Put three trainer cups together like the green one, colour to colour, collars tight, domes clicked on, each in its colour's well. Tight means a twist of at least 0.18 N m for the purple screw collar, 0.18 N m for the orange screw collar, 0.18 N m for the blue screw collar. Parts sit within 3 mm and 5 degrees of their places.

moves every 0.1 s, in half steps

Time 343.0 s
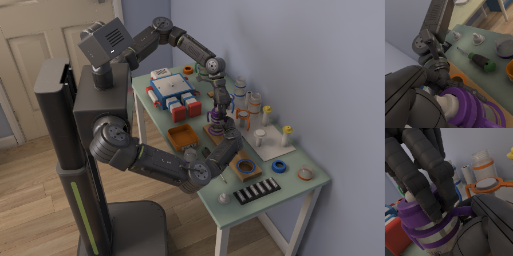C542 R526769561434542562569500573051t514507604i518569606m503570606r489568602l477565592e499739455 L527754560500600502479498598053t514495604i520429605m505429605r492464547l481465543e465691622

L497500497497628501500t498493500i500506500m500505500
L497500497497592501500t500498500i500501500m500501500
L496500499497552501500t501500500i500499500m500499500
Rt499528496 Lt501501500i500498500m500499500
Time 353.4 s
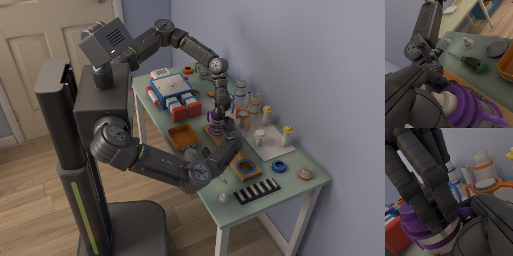C542 R527769560434542562568500573051t513506604i518568605m504570605r490568602l477565592e499739455 L527754561500600502474497597073t513503605i520418606m505417605r492466555l482467550e465692622

L500496496496376499500
L496496494496382499500e468474515
L496496494496382499500e480500512
L498496495497378497500
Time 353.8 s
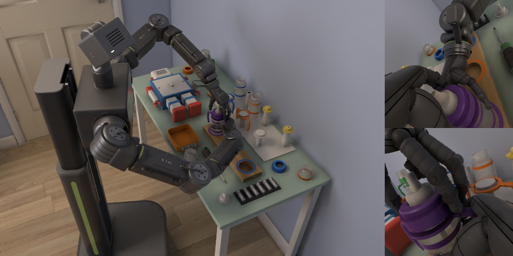C542 R527769560434542562568500573051t512506604i518568605m504570605r490568602l477565592e499739455 L526754561498600502420497559073t513503605i520418606m505417605r492466555l482467550e459687625

L503494497498372495500
L505492498498364493500t500497500i500504500m501504500
L505492498500360494500e571502457
L503494497500360496500t500497500i500504500m500504500e593472427
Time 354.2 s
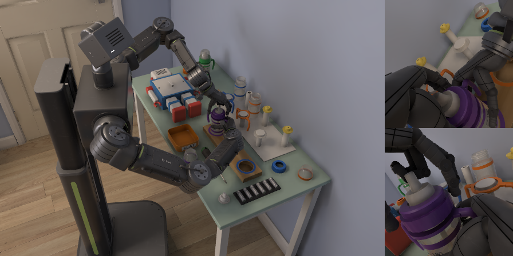C542 R527769560434542562568500573051t512506604i518568605m504570605r490568602l477565592e499739455 L526754561498600499401498489066t513501605i520422606m506421605r492466555l482467550e464690622

L501498496501360496500t500497500i500504500m500505500e606420396
L501496498503376497500i500504500m500505500e595390379
L499494502505412498500t500497500i500504500m500505500
L500492506i500504500m500505500e532446442
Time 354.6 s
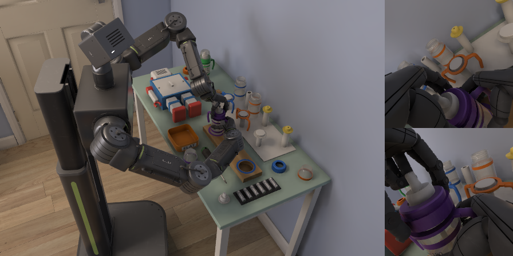C542 R527769560434542562568500573051t512506604i518568605m504570605r490568602l477565592e499739455 L527754560500600499426499433058t513497605i520427606m505426606r492466555l482467550e479677607

Lt499498500i500504500m500505500
L499498504503496499500t499502500i500504500m500505500
L498498499502498501500i500499500m500505500
L499498497502514501500t500499500i500499500m500501500
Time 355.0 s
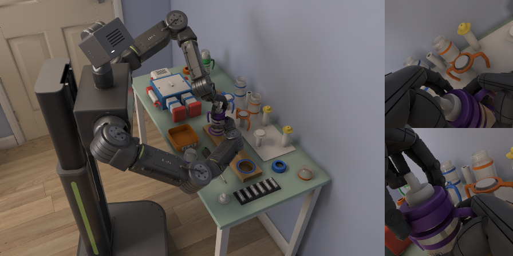C542 R527769560434542562568500573051t512506604i518568605m504570605r490568602l477565592e499739455 L527754561500600500429500429057t512500605i520429606m505431606r492466555l482467550e480674604

L499498497500556500500t500493500i500502500m500502499r500500499l500500499
L499500497500598500500t501488500i500505500m500504499r500500497l500500498
L496500499500624500500t500488500i500506500m500506499l501500498e419550595
L496500499500636500500i499506500m500507499l501500498e405574604
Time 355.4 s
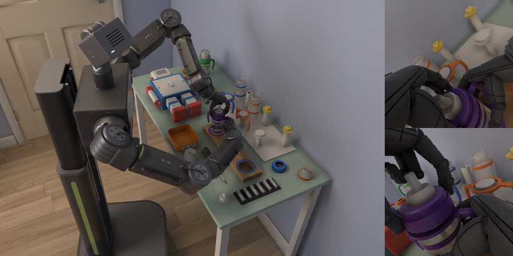C542 R527769560434542562569500573051t512506604i518568605m504570605r490568602l477565592e499739455 L527754560499600500404499474054t513496605i520429606m505430605r492466553l483467548e473676612

L496498499501638498500t500489500i499507500r500500498l501500498e409576589
L497500501499636497500m500508499r500500498l500500498
Rt501529495i500487498m500491499r500495499 L496498500499630497500r500500498l500500498
L498498499497622497500t500490500r499500498l500500498e474514518
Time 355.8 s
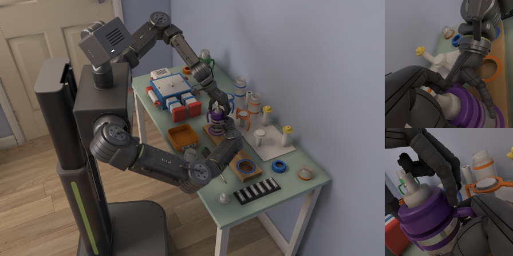C542 R526769560434542562568500573051t512505604i518568605m504569606r490568602l477565592e498739455 L526754560498600502412498547053t513495605i520429606m505430605r492467550l483467546e461684624

L500498500497616497500
L500498500496614499500i500508499r500499498l500499498
L501498498496620499500
L497498497497628501500
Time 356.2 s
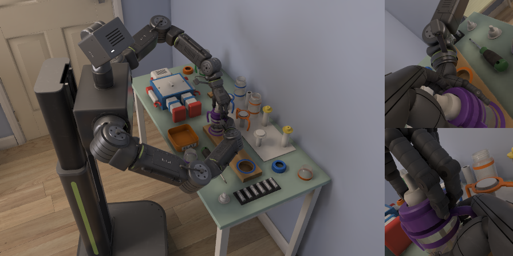C542 R526769561434542562569500573051t513506604i518569605m504570606r490568602l477565592e498739455 L527754561500600502459498591053t513495605i520429605m505430605r492466548l482466544e461689624

L498498495497634501500e568536458
L495498496497638501500t498491500r499499499l500499499
L495498496496618500500t499495500i500504500m500504499r500499500
Ri499484498m500489498r500496499 L495498496497578503500t501500500i500500501m500501500r500500501l500501500
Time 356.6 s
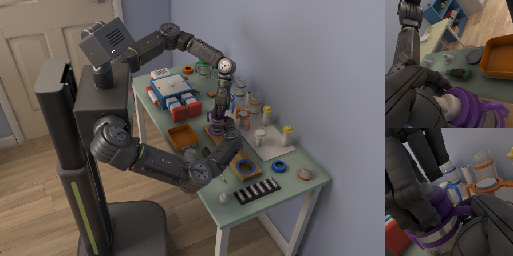C542 R526769561434542562569500573051t514507604i518569605m503570606r490568602l477565592e499739455 L527754560501600500528500596054t512496605i520428605m505430605r492465548l482465543e471694618

L496498499499540502500t501501500i500499500m500499500r500501501l500501501
Lt501502500i500499500m500499500
Lt501502500i500498499m500498500
Lt501503500i500497500m500498500
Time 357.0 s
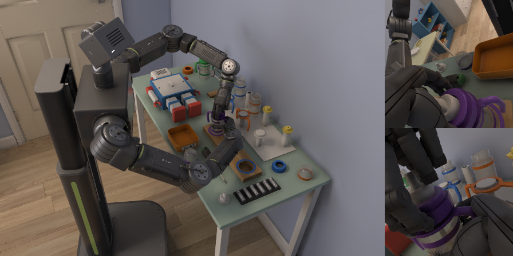C542 R527769561434542562569500573050t513507604i518569606m503570606r490568602l477565592e499739455 L526754560500600500538500592059t513498605i520426605m505427605r492466549l482466544e475695615

Lt500507500i500491500m501489500r500500502l500500501
Lm501489499r500501502l501501502
Lt499503500i500495500r500500504l501501504
L499498497500480500500m500499500
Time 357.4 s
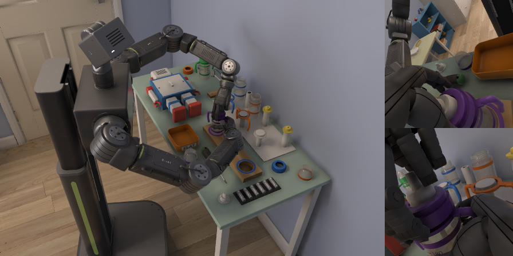C542 R527769560434542562569500573050t513507604i518568606m503570606r490568602l477565592e499739455 L526754560500600500538500593075t513504605i520417605m506416605r492466552l482468547e475695615

Rt499528495i499485498 L499498497500440500500r500499503e468486526
L499498497500400500500r500500502l500500502
L498498499500376500500m500501500r500500502
L498498499498370499500
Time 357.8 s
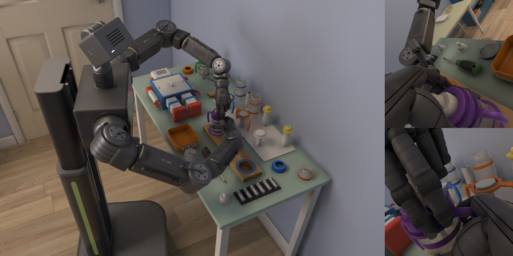C542 R527769560434542562569500573050t513507604i518568606m503570606r490569602l477565592e499739455 L527755561499600502485498599074t513504605i520417605m505417605r492466555l482468549e467692621

L499498497497372497500l500500501e445458530
L498496495497380497500e464458516
L497494492496384499500e473488515
L497494492496386499500
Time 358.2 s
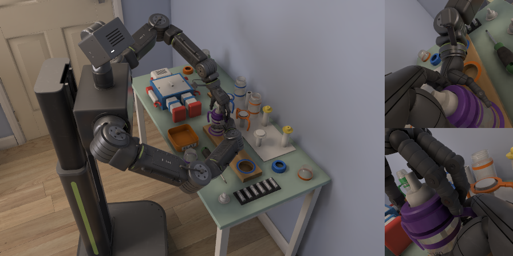C542 R527769560434542562569500573050t512507604i518568606m503570606r490569602l477565592e499739455 L526755561498600502426497567073t513504605i520417605m505418605r492466555l482468550e460687625

L500496496497380497500
L503494497498370495500t500501499i500501500m500501500
L505494498498364493500t500497499i500505500m500505500
L505494498500360494500e579496447
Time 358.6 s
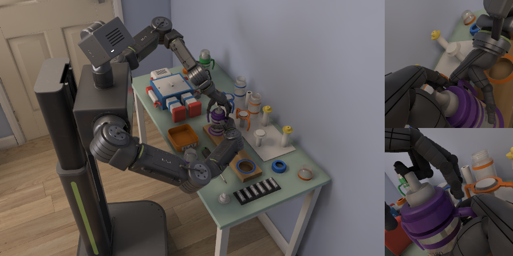C542 R527769560434542562569500573050t512506604i518568606m503570606r490569602l477565592e498739455 L526755561498600500400498502069t513502604i520421605m505421605r492466555l482468550e462690624

L503496499500360496500t500495500i500505500m500505500e596458420
L501496496501360498500t500494500i500505500m500505500e605402387
L500496500503386497500t500494500i500505500m500505500e588390382
L500494504505424498500t500494500i500505500m500505500e555412410
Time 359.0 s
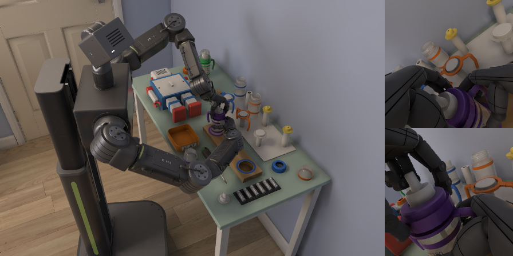C542 R527769560434542562568500573050t512506604i518568606m503570606r490569602l477565592e499739455 L527755560500600498423498437057t513496604i520426605m505426605r492466555l482468550e478679609

L500494506505462498500t500494500i500505500m500501500
L498494506504488500500t500496500i499501500m500501500e512470470
Lt501489500i499504500m500504499r500500499l500499499e506476479
L498498499502498501500t501483499i499507500m500507499r500500497l501500498e505478481
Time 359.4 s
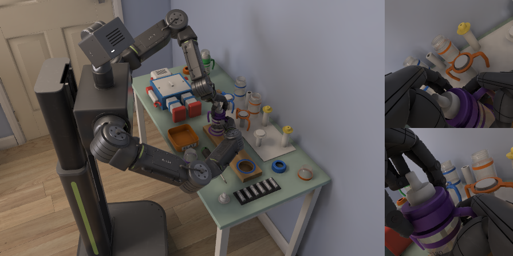C542 R527769560434542562568500573050t513507604i518569606m503570606r490569602l477565592e499738455 L527754561500600500429500430054t513495604i520427605m505428605r492466555l482467549e481672603

L499498497500524500500t501481499i499508500m500507499l501500498e491484501
L501498498500566500500t501480498i499509499m500508499l501500498
L498498499500602500500r500500498l500500498e437530583
L496498499500624500500r500500498l500500498e415570611
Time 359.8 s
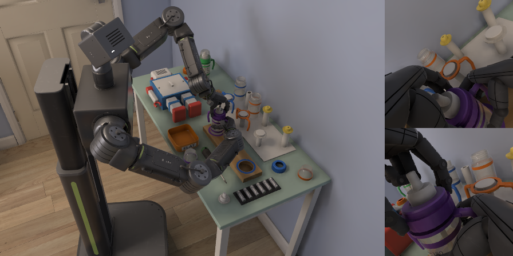C542 R527769560434542562569500573050t512507604i518569606m503570606r490569602l477565592e499738455 L527754560499600500409499459053t513494604i520428605m505429605r492466552l483467547e476671607

L496498499500630500500i499509500r500500498l500500498e405594615
L497498501501632498500e409592595
L497498501499630497500t501482498r500500498l500499498
L497500501499626497500e451536537
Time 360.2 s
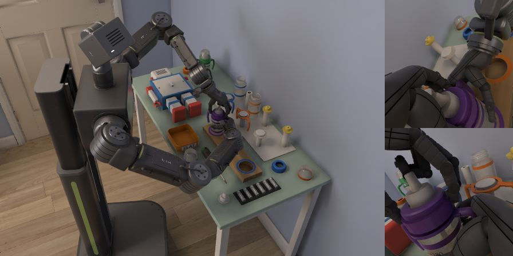C542 R527769560434542562569500573050t512506604i518568606m503570606r490568602l477565592e499739455 L526755560498600501405498531053t513493604i520427605m505427605r492466549l482467544e463684623

L500498500497622497500
L501498498497618497500i499512500r500499499l500499499e492534510
L503498499497616497500
L501498498496620499500
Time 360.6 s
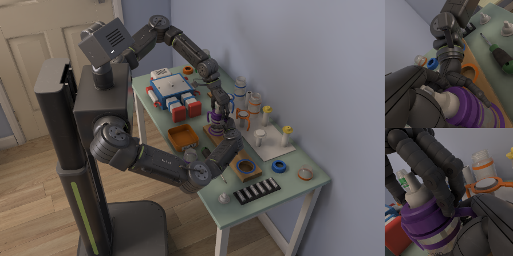C542 R526769560434542562569500573050t512506604i518568606m503570606r490568602l477565592e499739455 L527755561499600502444498583053t513492604i520426605m505427605r492465548l482466543e460688625

L499498497496626499500r499499499l500499499
L497496497496628500500
L495496496497624501500e571518451
L495496496497612501500t499484498r500499499
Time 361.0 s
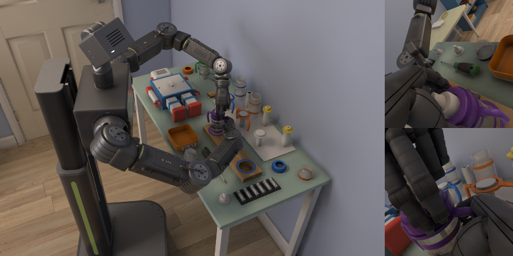C542 R526769561434542562569500573051t512506604i518568606m503570606r490568602l477565592e499739455 L527755560500600500510500600053t514492604i519426605m505427605r491465547l482465543e468695620

L497496497500594500500
L497496497500562500500e543502463
Lt494483498i501512499
Lt491482498
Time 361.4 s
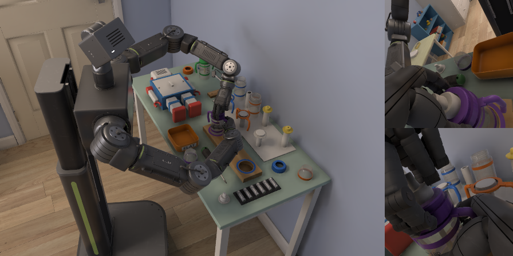C542 R527769561435542563569500572051t514506604i518568606m503570606r490568601l477565592e498739455 L527755560500600499541501591053t518493604i519427605m503429605r492464547l482465542e475695615

Rt497528495r500497501 Lt489482498
Li501510500
Rt497527496i500486498m501490499 Lt494483498i501508500m501508499
Rt498513499i500493499m501495499r500498500 Lt497492500i500504500m501504500
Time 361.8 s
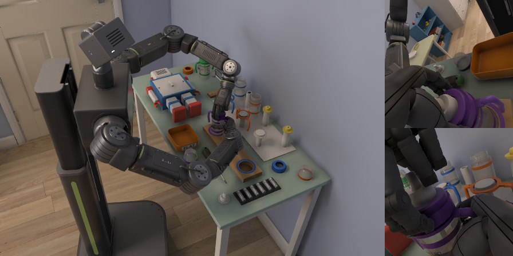C542 R527769560435542563569500572051t514506604i518568606m503570606r489568602l477565592e499739455 L527755560500600499542500591053t515493605i520428605m504428605r492464547l482465542e475695614

R499498497t501500500i500501500m499500500r500500499 Lt501500500i499500500m500501500
R500496496t500499500m500501500r500501499l500501500 L496496499500500500500t501501500i499499500m500499500
Rt500499500i500501500m500502500r500502500l500502500 Lt500502500i500498500m500499500
R500496494t499499500i500502500m500502500r500503500l500503500 L498494499t499502500i500498500m500498500
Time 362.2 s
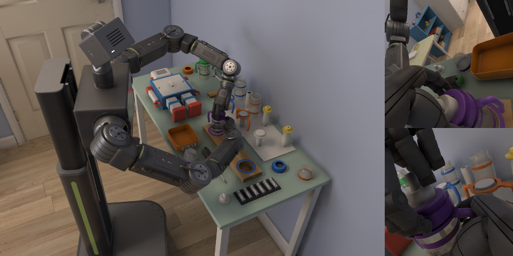C542 R527769560434542562569500573056t514503604i518571606m503572606r489570602l477566592e499739455 L526754560500600499542501591057t516496605i519426605m504426605r492464547l482465542e475695614

R500496494t499497500i500503500m500503500r500504500l500504500 L498494499t500503500i500497500m500497500
R513488484t499493500i500510500m500508500r500509500l500513498 L499476497t499508500i500492500m501491500r500500501l500501501
R530478469t499490500i500513500m500512500r500511500l500517496 L497448497t498509500i500492500m501491500r500502505l500502504
R546466454i500509500m500511500r500510500l500514496 L494416493503502499500t497506500m501494500r500501504l500501503e496452499
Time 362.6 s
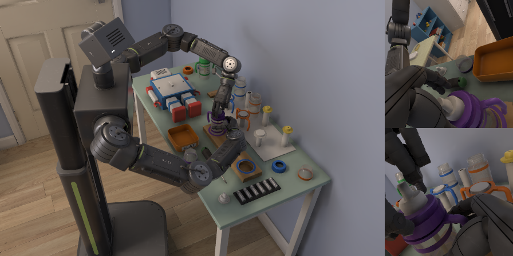C542 R530767557434542562569500573076t513495605i518583606m503582606r489580602l476581589e499738454 L526749560500600499542501591074t515504605i519418605m504417605r492465550l482466545e475694615

R555462442i500505500r500508500 L488394487503504499500t498501500i500499500m501499500r500502504l501501505e495436496
R554450444496500494500 L476398473502506501500r500502503e496438494
R545438451486498486500m500500499 L460422454500508500500l501501503e495456496
R533420466479496477500e538416470 L444462435499508502500r500500502e500476496
